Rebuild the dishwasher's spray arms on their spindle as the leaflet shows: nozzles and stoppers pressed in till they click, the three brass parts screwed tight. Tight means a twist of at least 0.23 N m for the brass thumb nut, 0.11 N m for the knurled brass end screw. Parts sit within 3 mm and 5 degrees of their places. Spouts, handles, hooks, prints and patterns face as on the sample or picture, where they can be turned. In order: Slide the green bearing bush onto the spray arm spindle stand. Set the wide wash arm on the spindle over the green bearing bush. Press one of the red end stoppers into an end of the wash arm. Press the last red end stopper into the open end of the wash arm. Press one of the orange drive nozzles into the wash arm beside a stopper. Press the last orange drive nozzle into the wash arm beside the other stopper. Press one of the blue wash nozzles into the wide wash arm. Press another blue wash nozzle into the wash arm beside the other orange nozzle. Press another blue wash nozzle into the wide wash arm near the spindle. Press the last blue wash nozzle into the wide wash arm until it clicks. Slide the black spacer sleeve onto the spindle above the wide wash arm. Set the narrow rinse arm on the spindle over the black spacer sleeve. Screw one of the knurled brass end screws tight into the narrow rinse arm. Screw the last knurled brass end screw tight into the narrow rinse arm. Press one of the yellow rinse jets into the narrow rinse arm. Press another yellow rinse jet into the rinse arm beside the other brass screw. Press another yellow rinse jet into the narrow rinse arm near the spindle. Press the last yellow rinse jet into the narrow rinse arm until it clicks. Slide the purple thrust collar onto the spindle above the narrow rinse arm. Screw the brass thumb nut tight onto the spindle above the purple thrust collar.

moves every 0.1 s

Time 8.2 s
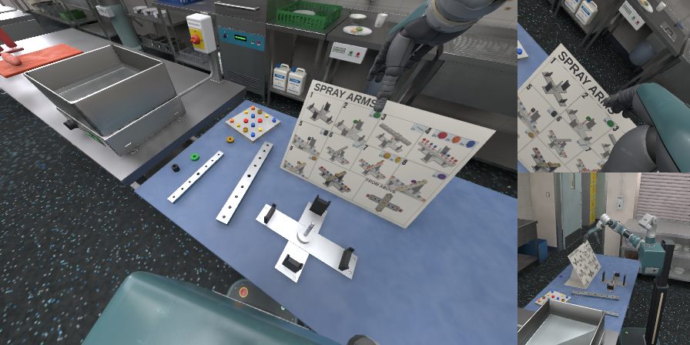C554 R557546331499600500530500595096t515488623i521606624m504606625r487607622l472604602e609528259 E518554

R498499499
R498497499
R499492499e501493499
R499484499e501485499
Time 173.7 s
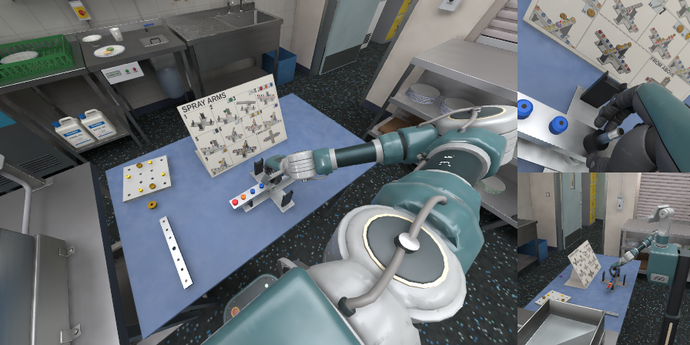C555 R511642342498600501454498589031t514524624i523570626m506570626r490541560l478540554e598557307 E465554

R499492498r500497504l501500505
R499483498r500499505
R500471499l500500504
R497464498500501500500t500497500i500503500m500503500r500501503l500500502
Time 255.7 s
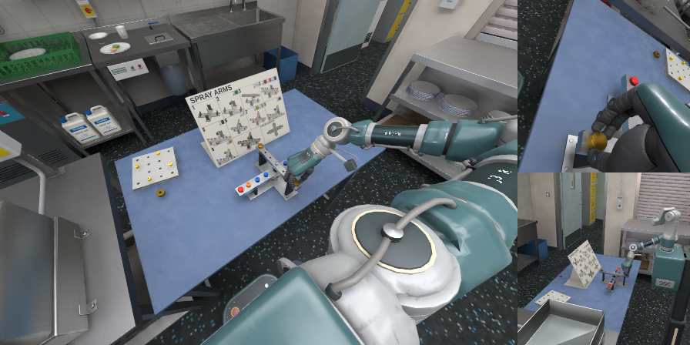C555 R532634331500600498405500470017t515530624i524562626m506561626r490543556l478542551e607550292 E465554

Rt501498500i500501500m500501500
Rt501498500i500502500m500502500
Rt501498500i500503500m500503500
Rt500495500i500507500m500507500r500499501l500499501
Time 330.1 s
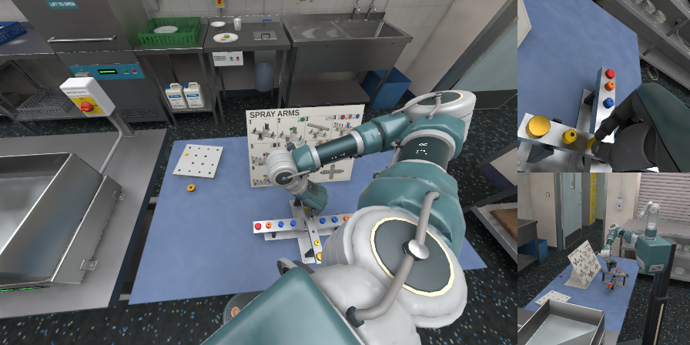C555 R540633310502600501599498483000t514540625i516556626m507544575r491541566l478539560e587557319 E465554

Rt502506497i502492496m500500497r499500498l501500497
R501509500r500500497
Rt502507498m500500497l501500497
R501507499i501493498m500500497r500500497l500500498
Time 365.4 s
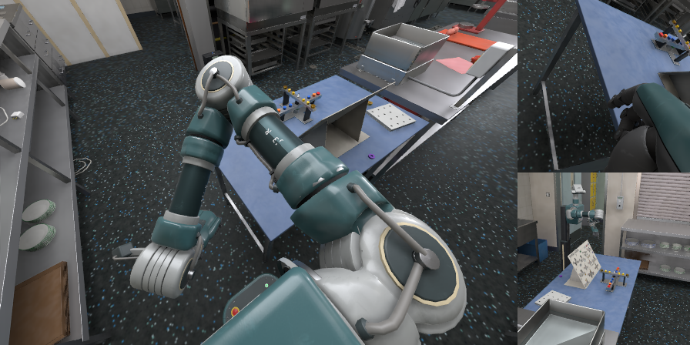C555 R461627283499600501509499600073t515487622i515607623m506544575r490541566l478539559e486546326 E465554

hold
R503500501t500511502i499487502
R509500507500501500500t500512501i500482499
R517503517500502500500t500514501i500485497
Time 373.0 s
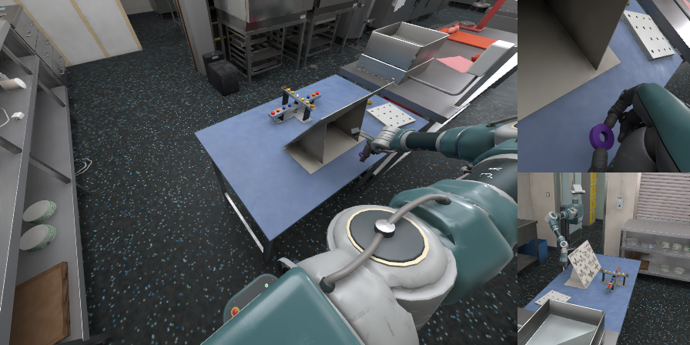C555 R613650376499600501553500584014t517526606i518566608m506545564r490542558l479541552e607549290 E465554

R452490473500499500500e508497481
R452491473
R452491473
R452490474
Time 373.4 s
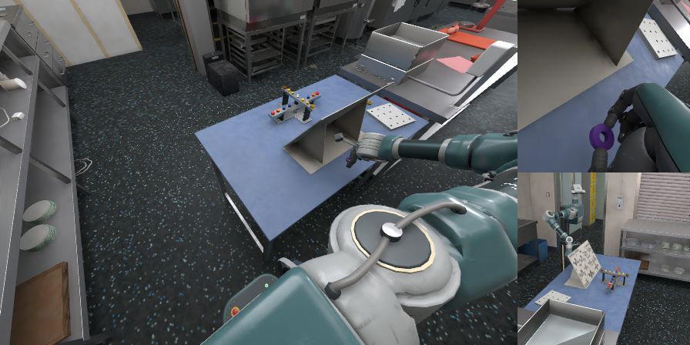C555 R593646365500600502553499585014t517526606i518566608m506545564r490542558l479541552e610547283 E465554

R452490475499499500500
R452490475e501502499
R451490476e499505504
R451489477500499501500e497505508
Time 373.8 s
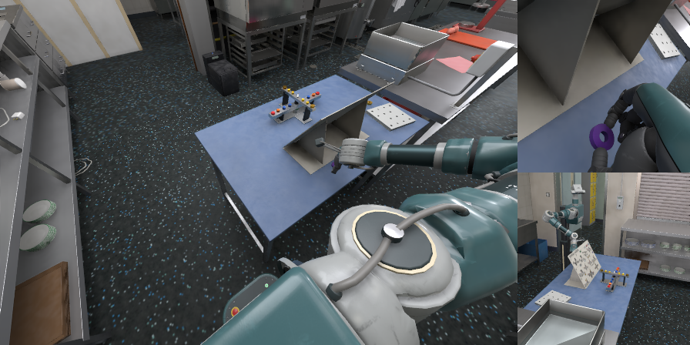C555 R576642356500600501552499585014t517526606i518566608m506545564r490542558l479541552e611548283 E465554

R450489480e495506514
R449488483
R448487487499499500500
R448486494
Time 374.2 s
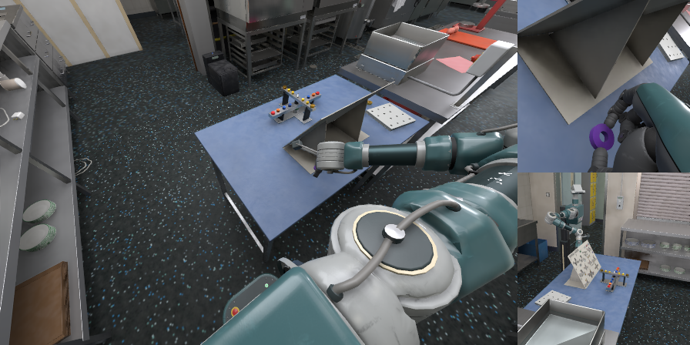C555 R556637348499600502551499586014t517526606i518566608m506545564r490542558l479541552e607551292 E465554

R450486503
R454487513500499500500
R461489519
R472491518
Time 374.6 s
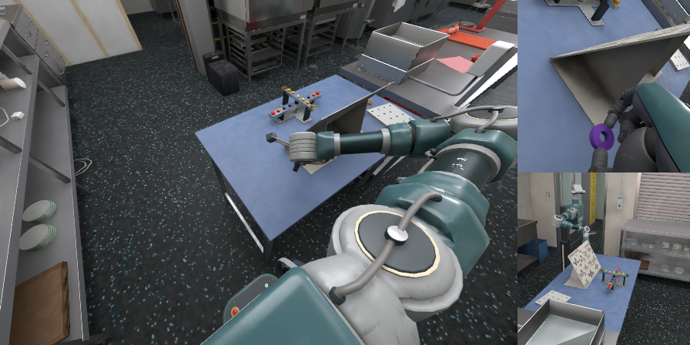C555 R535631352499600501550499586014t517526606i518566608m506545564r490542558l479541552e598556307 E465554

R483494513
R493497506
hold
hold
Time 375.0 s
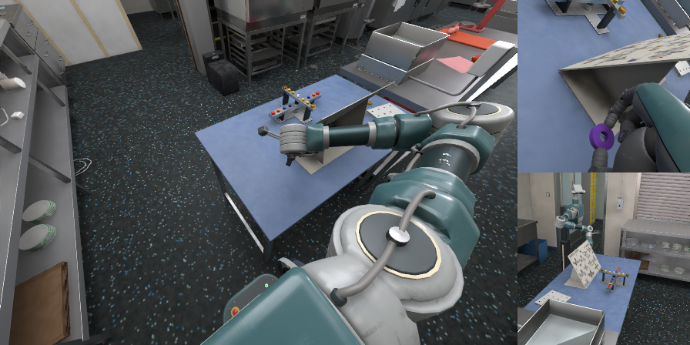C555 R531630355499600501550500586014t517526606i518566608m506545564r490542558l479541552e595557311 E465554

hold
B501502499
B503505495
B505509491
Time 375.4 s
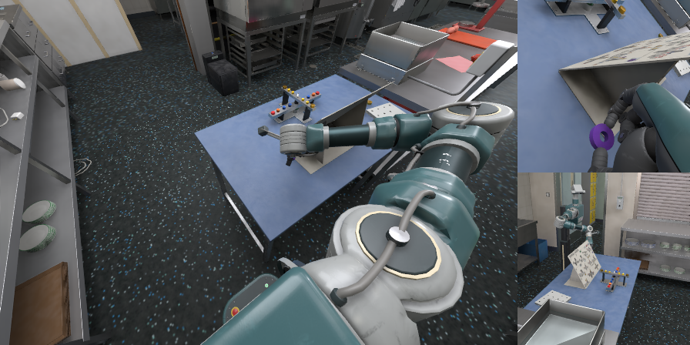C555 R530630355499600501550500587014t517526606i518566608m506545564r490542558l479541552e594557311 E465554

R498499498t500501500i500495498r500501499 B508513486
B511518482
B514522477
B516526473
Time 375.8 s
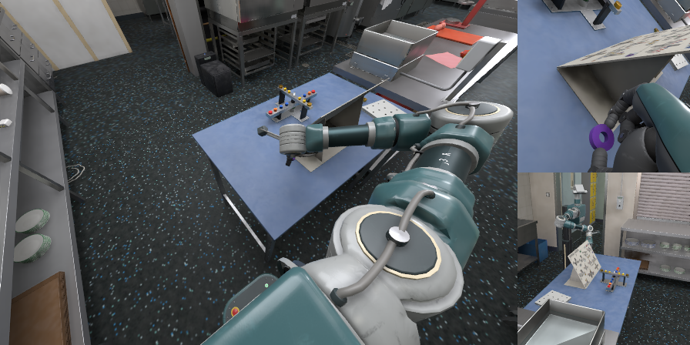C555 R530630355499600501550499587014t517526607i517565607m506545564r490542557l479541552e594557311 E465554

B518530469
B520534465
B522537461
B525540458
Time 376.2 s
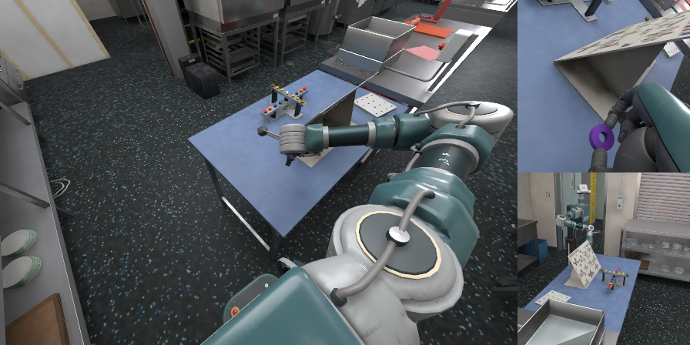C555 R530630355499600501550499587014t517526607i517565607m506545564r490542557l479541552e594557311 E465554

B528543454
B530547451
B531550447
B533552445
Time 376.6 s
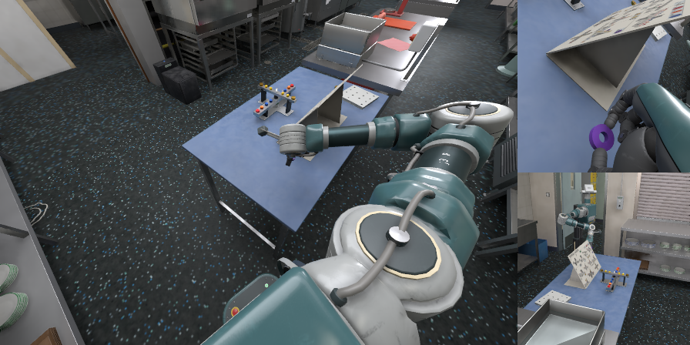C555 R530630355499600501550499587014t517526607i517565607m506545564r490542557l479541552e594557311 E465554

B535554442
B537557440
B538559437
B540561436
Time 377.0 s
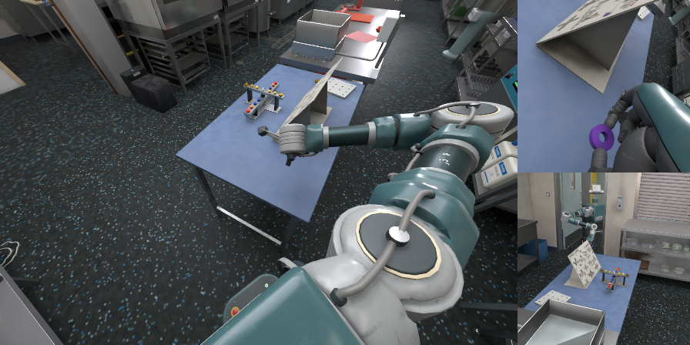C555 R530630355499600501550499587014t517526607i517565607m506545564r490542557l479541552e594557311 E465554

B541562434
B542563433
B542564431
B543565431
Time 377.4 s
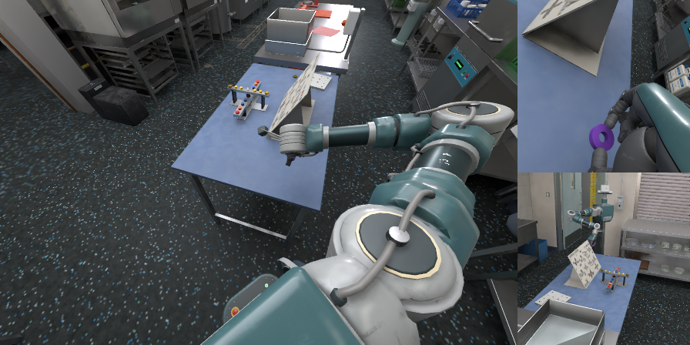C555 R530630356499600501550499587014t517526607i517565607m506545564r490542557l479541552e595557311 E465554

B543565430
B543565430
B543565430
B543565430
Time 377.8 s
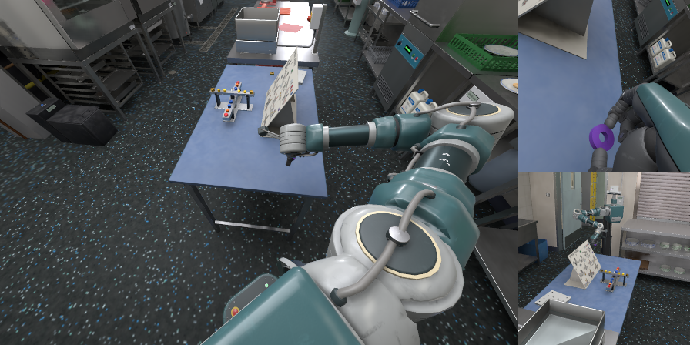C555 R530630356499600501550499587014t517526607i517565607m506545564r490542557l479541552e593557308 E465554

B542564431
B542563432
B541562434
B540561435
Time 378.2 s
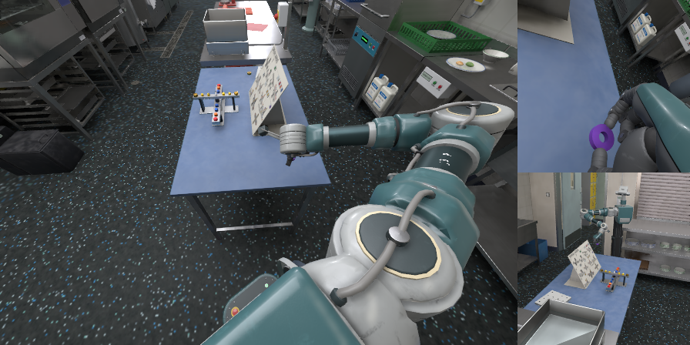C555 R531630356499600501550499587014t517526607i517565607m506545564r490542557l479541552e595557311 E465554

B538560437
B537558439
B536556441
B534553443
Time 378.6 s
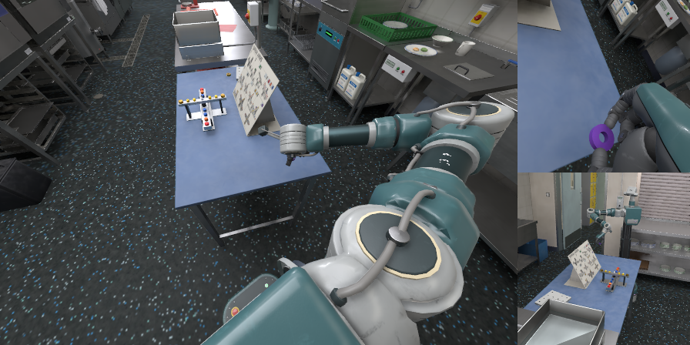C555 R531630356499600501550499587014t517526607i517565607m506545564r490542557l479541552e595557311 E465554

B532550446
B530547450
B528545453
B526542456
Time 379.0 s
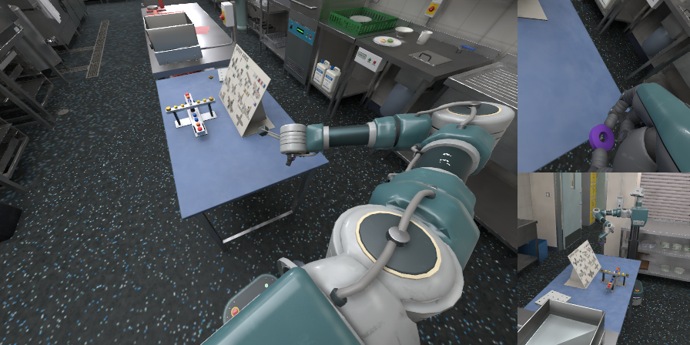C555 R531630356499600501550499587014t517526607i517565607m506545564r490542557l479541552e595557311 E465554

B524538460
B522534464
B519531468
B516527471
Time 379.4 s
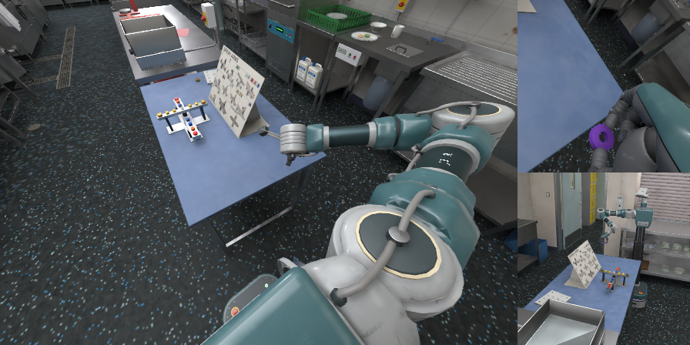C555 R531630356499600501550499587014t517526607i517565607m506545564r490542557l479541552e595557311 E465554

B513523475
B511519480
B509515485
B507511489
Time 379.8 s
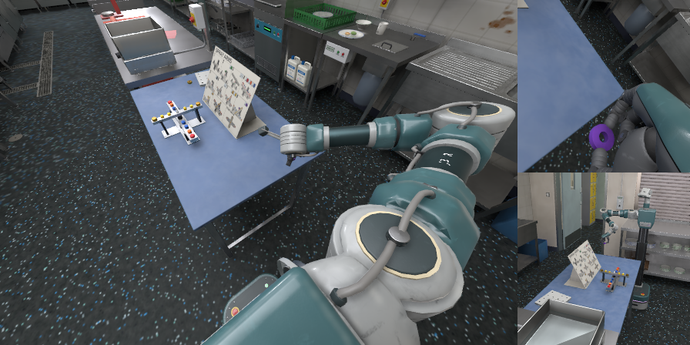C555 R531630356499600501550499586014t517526607i517565607m506545564r490542557l479541552e595557311 E465554

B504507493
B502504496
B506510493
B515522484
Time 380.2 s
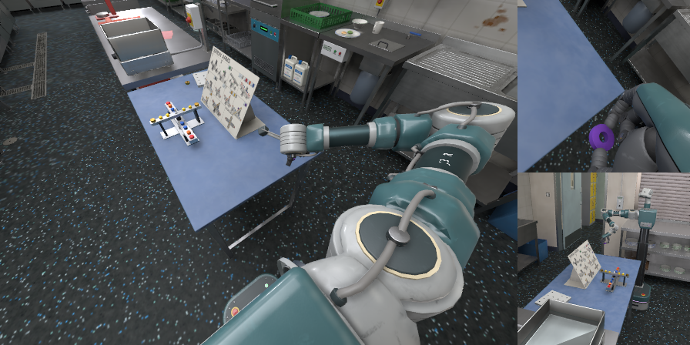C555 R531630355499600501550499587014t517526607i517565607m506545564r490542557l479541552e594557310 E465554

B525536474
B531543468
B532545467
B528540470
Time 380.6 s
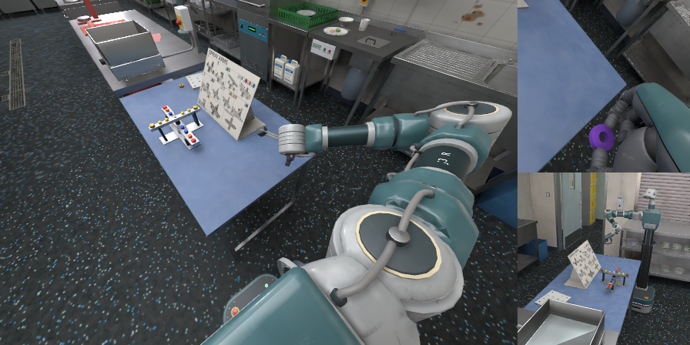C555 R530629355499600501550499587014t517526607i517565607m506545564r490542557l479541552e592557310 E465554

B520530478
B510516488
hold
hold
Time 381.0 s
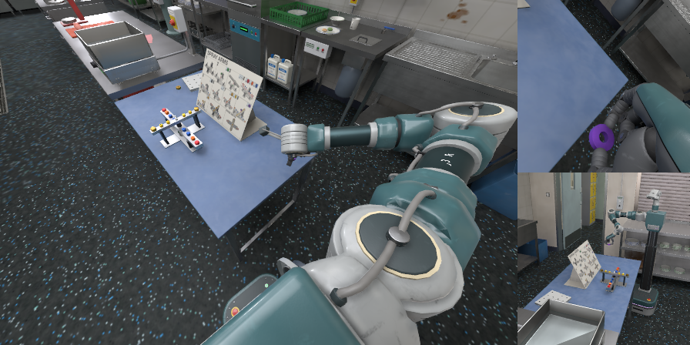C555 R532630356499600501550499586014t517526607i517565607m506545564r490542557l479541552e597557310 E465554

hold
Rt500502498
hold
hold
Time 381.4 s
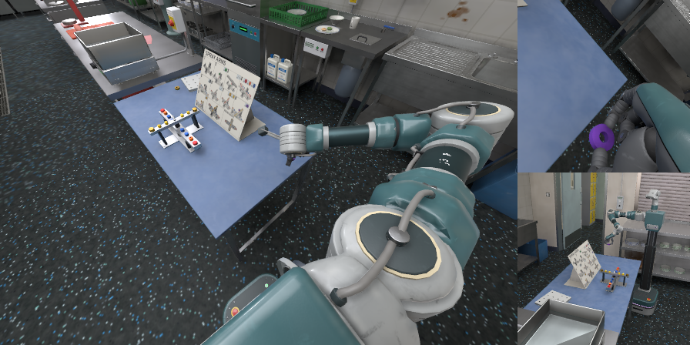C555 R530630355499600501550499587014t517526606i517565607m506545564r490542557l479541552e594557311 E465554

hold
hold
hold
hold
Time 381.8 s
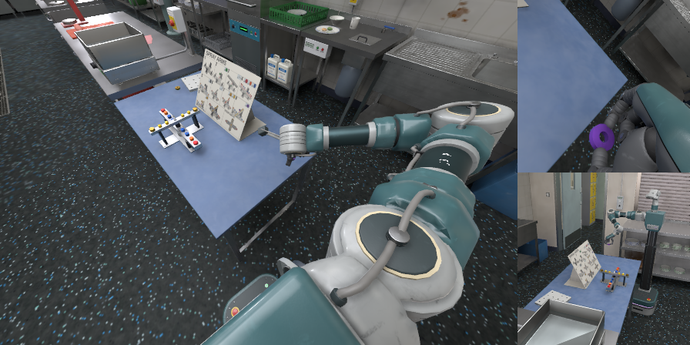C555 R530630355499600501550499587014t517526606i517565608m506545564r490542557l479541552e595557311 E465554

B502503498
B505507495
B507511492
B509514490
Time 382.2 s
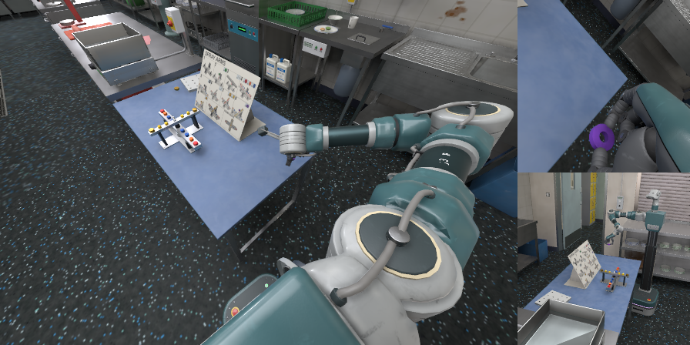C555 R530630355499600501550499587014t517526606i517565608m506545564r490542557l479541552e594557311 E465554

B512517488
B514520485
B516523482
B518526480
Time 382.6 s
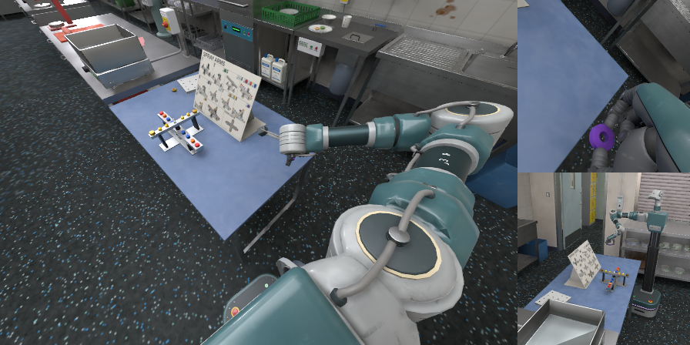C555 R530630355499600501550499587014t517526606i517565608m506545564r490542557l479541552e593557310 E465554

B521529478
B523532475
B525535473
B527538471
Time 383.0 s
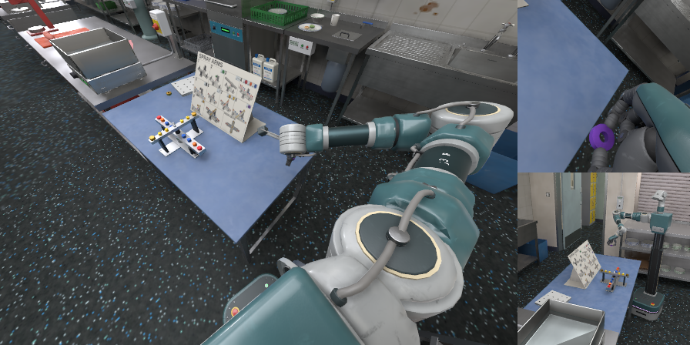C555 R530630355499600501550499587014t517526606i517565608m506545564r490542557l479541552e593557310 E465554

B529540470
B531543467
B533545465
B534548463
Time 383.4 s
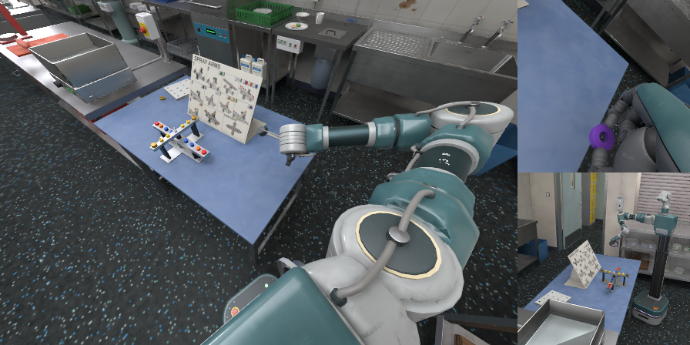C555 R530630355499600501550499587014t517526606i517565608m506545564r490542557l479541552e594557311 E465554

B536550462
B537552461
B539553459
B540555458
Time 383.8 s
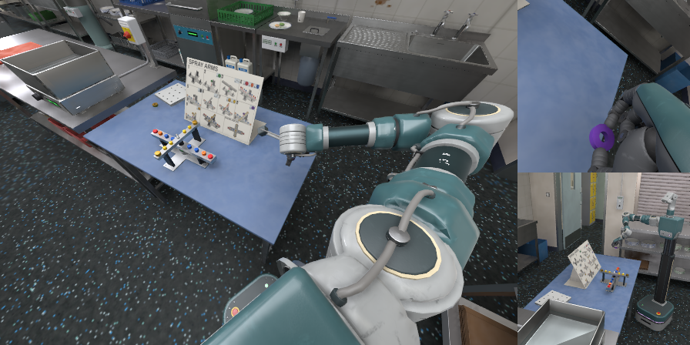C555 R530630355499600501550499587014t517526606i517565608m506545564r490542557l479541552e595557311 E465554

B542557456
B543559455
B544560454
B545560453
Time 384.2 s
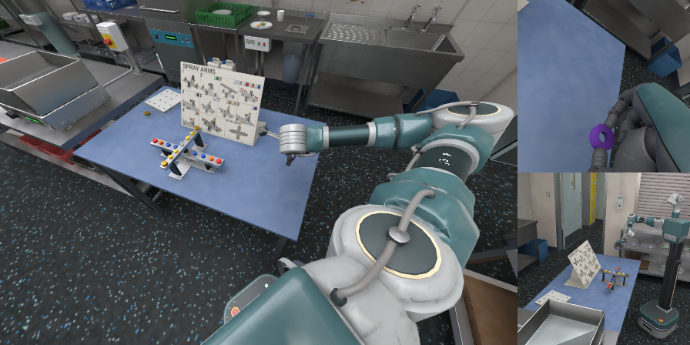C555 R530630356499600501550499587014t517526606i517565608m506545564r490542557l479541552e595557311 E465554

B546561452
B546562452
B546563452
B547563451
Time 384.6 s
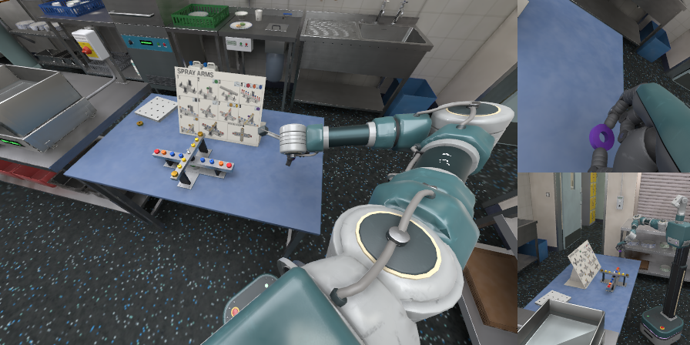C555 R530630356499600501550499587014t517526606i517565608m506545564r490542557l479541552e595557311 E465554

B548564450
B548564450
B547564451
B547563451
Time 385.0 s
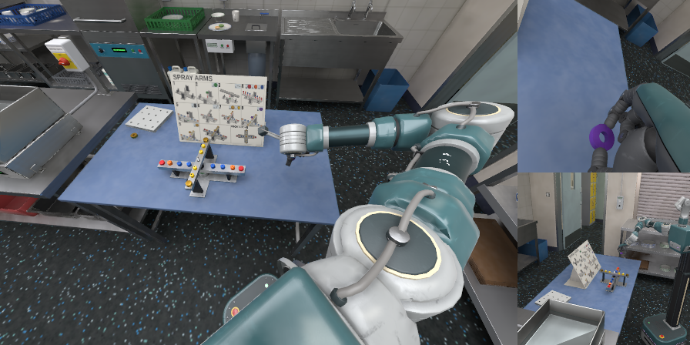C555 R531630356499600501550499587014t517526606i517565608m506545564r490542557l479541552e595557311 E465554

B546563451
B546563452
B545562453
B545561453
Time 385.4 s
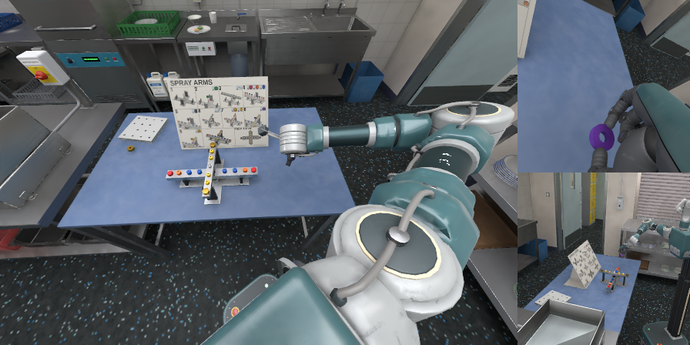C555 R531630356499600501550499587014t517526606i517565608m506545564r490542557l479541552e595557311 E465554

B544560453
B544559454
B542557456
B541556457
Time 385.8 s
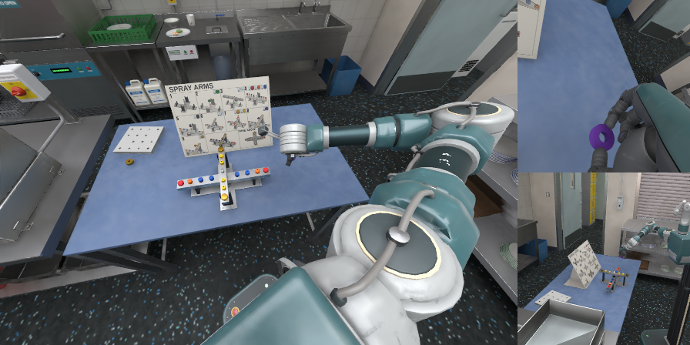C555 R531630356499600501550499587014t517526606i517565608m506545564r490542557l479541552e593557310 E465554

B539554459
B538553460
B537550461
B535548462
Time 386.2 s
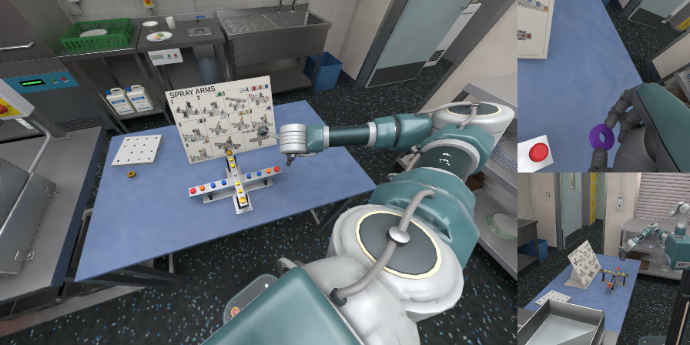C555 R531630356499600501550499587014t517526606i517565608m506545564r490542557l479541552e595557311 E465554

B534546465
B531544467
B530542469
B527539470
